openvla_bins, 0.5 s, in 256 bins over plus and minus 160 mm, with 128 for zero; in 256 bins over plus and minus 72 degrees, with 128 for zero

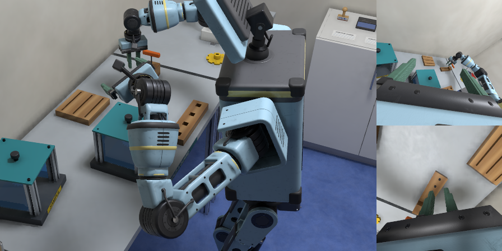R -230 -259 2197, -3 78 62, -93 21 -31, 24. L -186 -143 1454, -47 -30 83, 75 -63 20, 110. Base. Camera 1325, 3 -78 -62

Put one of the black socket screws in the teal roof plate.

125 176 167 128 127 127 56 128 128 128 128 128 128 255 128 128 128
